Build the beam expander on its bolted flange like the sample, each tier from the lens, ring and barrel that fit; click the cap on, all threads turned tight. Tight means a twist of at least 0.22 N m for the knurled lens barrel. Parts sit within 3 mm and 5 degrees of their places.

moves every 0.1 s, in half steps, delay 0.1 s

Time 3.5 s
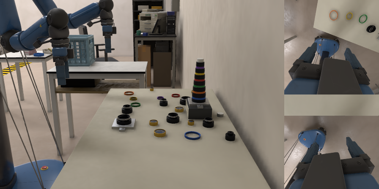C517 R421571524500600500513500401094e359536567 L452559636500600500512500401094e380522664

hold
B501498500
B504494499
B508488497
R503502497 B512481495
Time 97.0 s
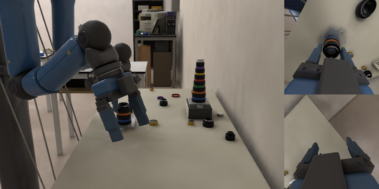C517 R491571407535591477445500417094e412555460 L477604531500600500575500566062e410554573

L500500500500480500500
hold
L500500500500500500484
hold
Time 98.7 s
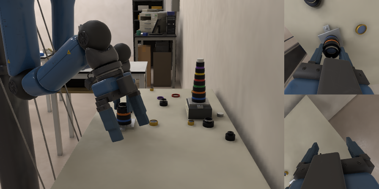C517 R491571407535591477445500417094e412555460 L477604531500600500570500428054e410554573

L500498500500608500500
L500498500500608500500
L500498500500608500500
L500498500500608500500
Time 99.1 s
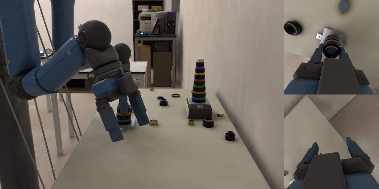C517 R491571407535591477445500417094e412555460 L477604531500600500494500400054e409554573

L500498500500610500500
L500498500500608500500
L500498500500608500500
L500498500500610500500
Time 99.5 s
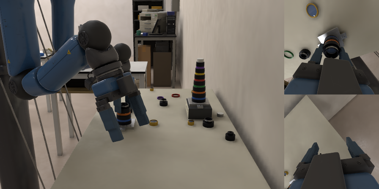C517 R491571407535591477445500417094e412555460 L477604532500600500422500438054e409554573

L500498500500608500500
L500498500500608500500
L501498498500610500500
L499498498500610500500
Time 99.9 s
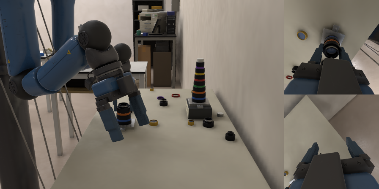C517 R491571407535591477445500417094e412555460 L477604532500600500401500517054e410554573

L498498499500608500500
L498498499500608500500
L498498499500608500500
L498498499500608500500
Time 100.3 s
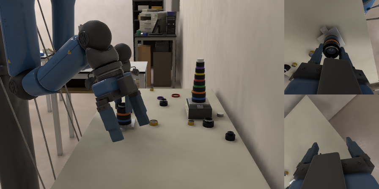C517 R492571407535591477445500417094e412555460 L477604531500600500446500584054e410554573

L498498499500610500500
L498498499500608500500
L498496499500600500510
L498496499500562500508
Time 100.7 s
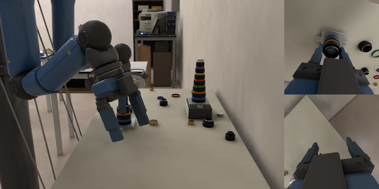C517 R492571407535591477445500417094e412555460 L477604531500600500524500597054e410554573

L498496499500522500500
hold
hold
hold
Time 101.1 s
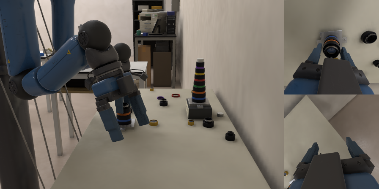C517 R491571407535591477445500417094e412555460 L477603531500600500534500594062e410554573

L500502500500492500500
L500502500500452500500
L500500500500412500500
L500498500500396500500
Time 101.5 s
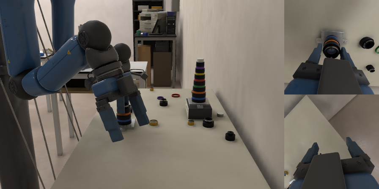C517 R491571407535591477445500417094e412555460 L477604531500600500499500600062e410554573

L500498500500392500500
L500500500500390500500
L500500500500390500500
L500500500500392500500
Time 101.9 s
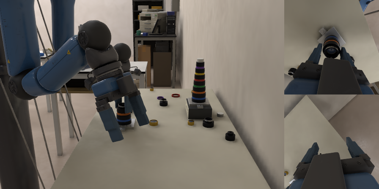C517 R491571407535591477445500417094e412555460 L477604531500600500425500566062e410554573

L500500500500392500500
L499500502500392500500
L499498502500392500500
L500498500500392500500
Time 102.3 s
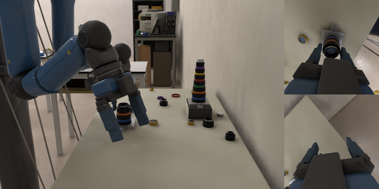C517 R491571407535591477445500417094e412555460 L477604532500600500401500489062e410554573

L500500500500398500500
L500500500500438500500
L500500500500480500500
hold
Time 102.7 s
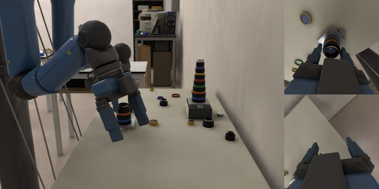C517 R491571407535591477445500417094e412555460 L477604531500600500418500443062e410554573

L500500500500500500484
hold
hold
hold
hold
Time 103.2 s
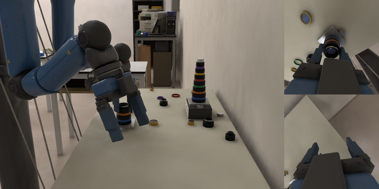C517 R491571407535591477445500417094e412555460 L477604531500600500418500443054e410554573

hold
hold
L500498500500500500490
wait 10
L500496500500544500500
L500496500500588500500
L500496500500602500500
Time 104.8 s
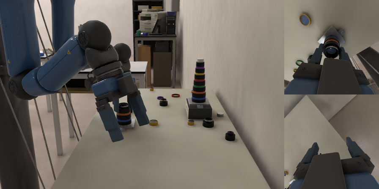C517 R491571407535591477445500417094e412555460 L477604531500600500407500464054e410554573

L500496500500604500500
L500496500500604500500
L500496500500602500500
L500496500500602500500
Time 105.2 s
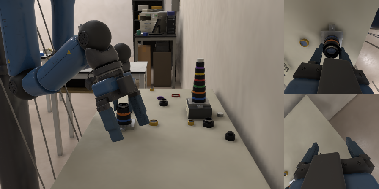C517 R491571407535591477445500417094e412555460 L477604531500600500409500542054e410554573

L498496499500604500500
L498496499500604500500
L498496499500598500500
L500498500500564500500
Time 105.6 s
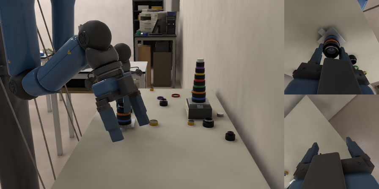C517 R492571407535591477445500417094e412555460 L477604531500600500464500593055e409554573

L498498499
L498498499500508500500
hold
hold
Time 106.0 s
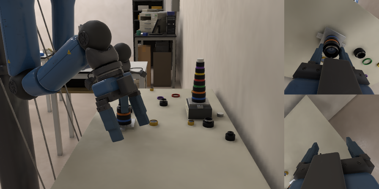C517 R491571407535591477445500417094e412555460 L477603531500600500480500598054e410554573

hold
hold
L496498499
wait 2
L496498499500504500510
L496498499500504500508
hold
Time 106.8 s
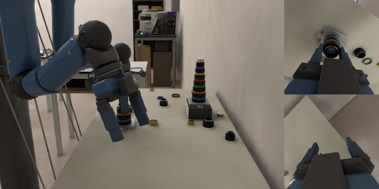C517 R492571407535591477445500417094e412555460 L477603531501600500480500598055e409554573

hold
hold
hold
hold
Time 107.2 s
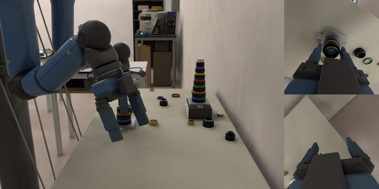C517 R491571407535591477445500417094e412555460 L477603531501600500482500598062e409554573

hold
hold
L500500500
L502500501
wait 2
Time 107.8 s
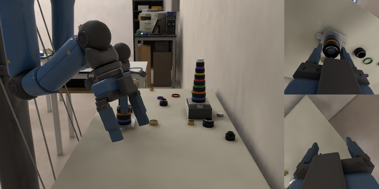C517 R491571407535591477445500417094e412555460 L477603531500600500482500598062e410554573

L500500500
hold
L500498500500498500500
L500482500500488500500
L503466503500476500500
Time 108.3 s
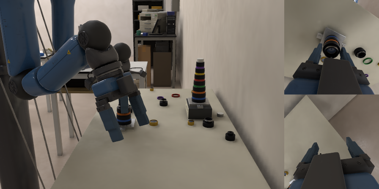C517 R491571407535591477445500417094e412555460 L477602531500600500478500597062e410554573

L523464516500464500500
L544472528499452502488
L562488531499446502500
L576508524502446501500
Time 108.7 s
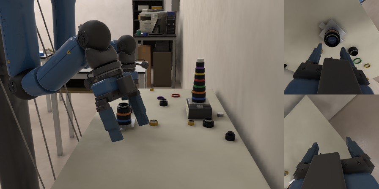C517 R491571407535591477445500417094e412555460 L486596536500600499446501584062e415555569

L578526508502446501500
L574538493501448498500
L565544482501454498500
L554544477501462498500
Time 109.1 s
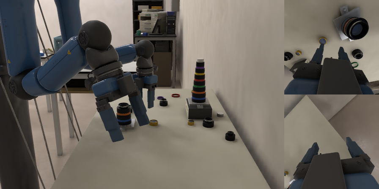C517 R492571407535591477445500417094e412555460 L503604535499600500418499557050e429555563

L535536478501478498500
L518528486501492498500
L508516494
hold
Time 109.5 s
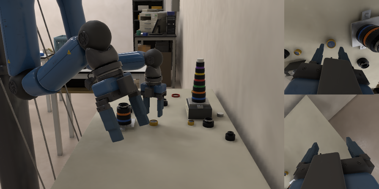C517 R491571407535591477445500417094e412555460 L508610532500600500412500548050e434554561

L500500500
L500500500500500500500
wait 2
L498512499
L498526499
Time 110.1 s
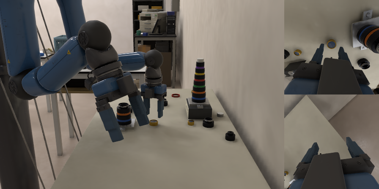C517 R491571407535591477445500417094e412555460 L508611532500600500412500548050e433554561

L500530500
L500526500
L500520500
L500514500
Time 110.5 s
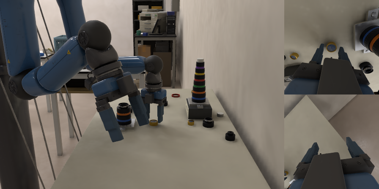C517 R491571407535591477445500417094e412555460 L508617532500600500412500548050e434554561

hold
hold
L500500500500500500477
hold
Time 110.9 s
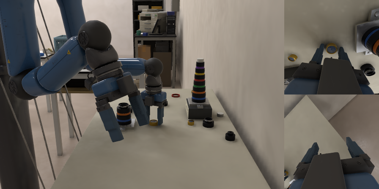C517 R491571407535591477445500417094e412555460 L508619532500600500412500548050e434554561

hold
hold
hold
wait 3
L496482499500488500490
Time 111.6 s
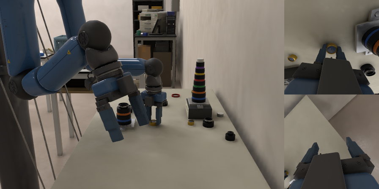C517 R491571407535591477445500417094e412555460 L508619532500600500412500548035e434554561

L492462500500474500500
L480446499500462500500
L465434499500452500500
L455428499500448500500
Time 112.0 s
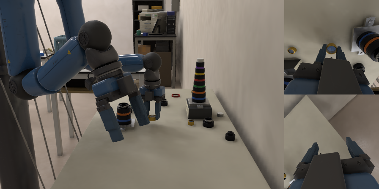C517 R492571407535591477445500417094e412555460 L505609532500600500404500527035e430555562

L445428498499446502500
L435434497499446502500
L428446498499448502500
L426468499499454502500
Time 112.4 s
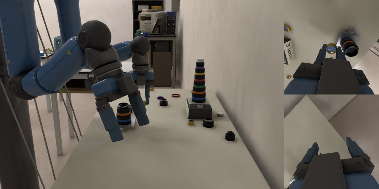C517 R491571407535591477445500417094e412555460 L492594532501600500401501486035e421555566

L428490498500462500500
L447508498500476500500
L469516500499490502500
L486512498
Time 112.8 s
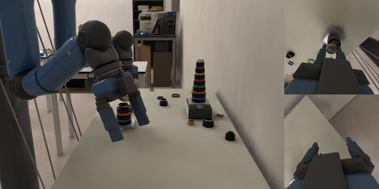C517 R491571407535591477445500417094e412555460 L478593532500600500407501462035e412555572

L496506499
L500502500500500500500
hold
hold
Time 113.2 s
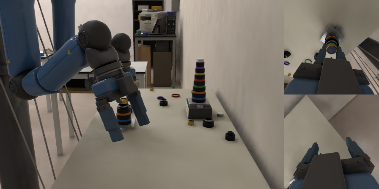C517 R492571407535591477445500417094e412555460 L477594531500600500408500462035e411555572

hold
hold
hold
L500504500
L498508499
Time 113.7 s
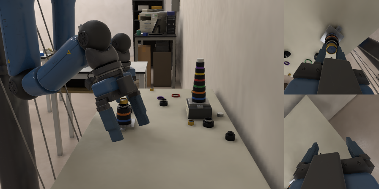C517 R491571407535591477445500417094e412555460 L477595531500600500408500462035e411554572

L498510499
L500508500
L500506500
L500506500
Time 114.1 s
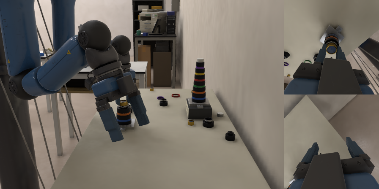C517 R491571407535591477445500417094e412555460 L477597531500600500408500462035e411554572

hold
hold
L500500500500500500510
L500500500500500500508
hold
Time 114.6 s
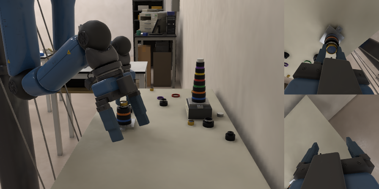C517 R491571407535591477445500417094e412555460 L477597531500600500408500462043e411554572

hold
hold
hold
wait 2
L500484506500492500521
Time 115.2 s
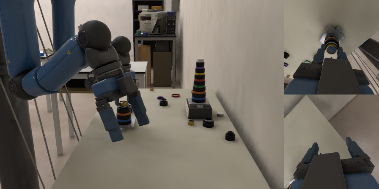C517 R491571407535591477445500417094e412555460 L477597531500600500408500462043e411554572

L502470515500482500500
L506472541500474500500
L509482567500468500500
L513492584500464500500
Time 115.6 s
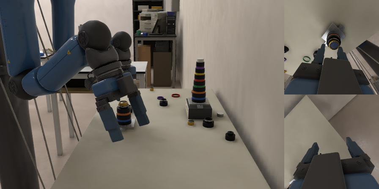C517 R491571407535591477445500417094e412555460 L478592538500600500415500448047e408554572

L514502595500462500500
L516512597502464501500
L516520595502464499500
L515528593502464499500
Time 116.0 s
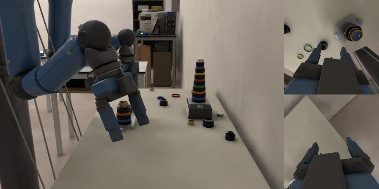C517 R491571407535591477445500417094e412555460 L482593558500600499432499426064e405554567

L513534592502464501500
L515540591502462501500
L515544587502464501500
L513542578502468499500
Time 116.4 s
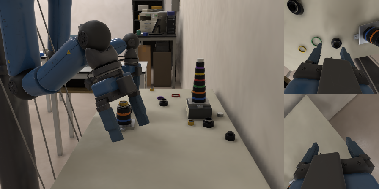C517 R491571407535591477445500417094e412555460 L485601578500600499456499410064e409554563

L511540567502474499500
L508534548502484501500
L503526528502494501500
L503516513
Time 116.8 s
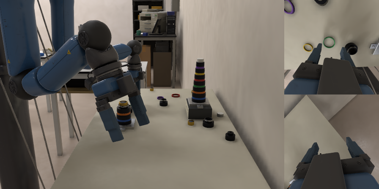C517 R491571407535591477445500417094e412555460 L488609591500600499471499404064e413555562

hold
hold
hold
hold
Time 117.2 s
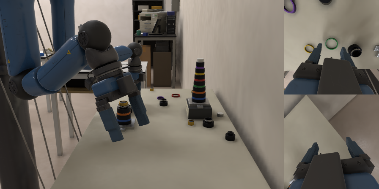C517 R491571407535591477445500417094e412555460 L488611592500600500471500404064e414555563

L499514502
L499528502
L500532500
L500530500
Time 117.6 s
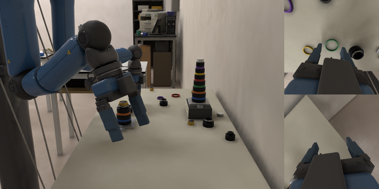C517 R491571407535591477445500417094e412555460 L488616592500600500471500404064e414555563

L500524500
L500516500
hold
hold
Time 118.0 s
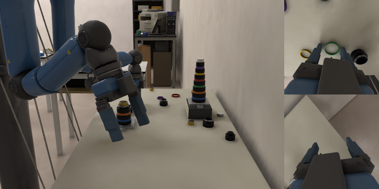C517 R491571407535591477445500417094e412555460 L488619592500600500471500404064e414555563

L498500499500498500477
hold
L500500500500500500500
hold
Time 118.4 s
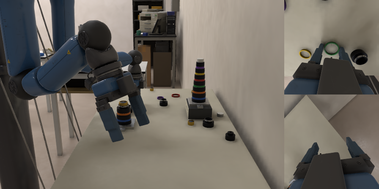C517 R491571407535591477445500417094e412555460 L488620592500600500472500404049e414555563

hold
hold
hold
L500498500500500500490
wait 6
L499484496500492500500
L499466489500484500500
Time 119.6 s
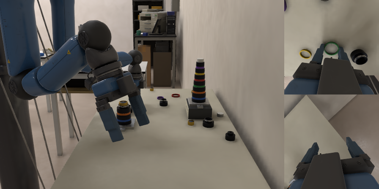C517 R491571407535591477445500417094e412555460 L488619592500600500473500404048e414555563

L495454472500474500500
L490448450500466500500
L488446429500464500500
L487448414498464499500
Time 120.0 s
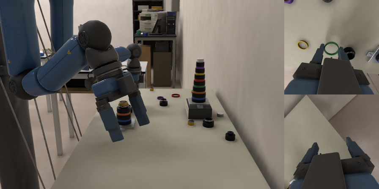C517 R491571407535591477445500417094e412555460 L486608584500600501494501400048e408554563

L485452407498464499500
L486456405498464501500
L484458405498464501500
L486458403498464499500
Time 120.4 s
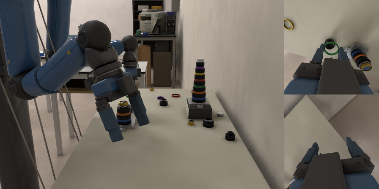C517 R491571407535591477445500417094e412555460 L483598563500600501522501402048e404554567

L487462401498464499500
L485470401498464501500
L485484409498468501500
L489496423498474501500
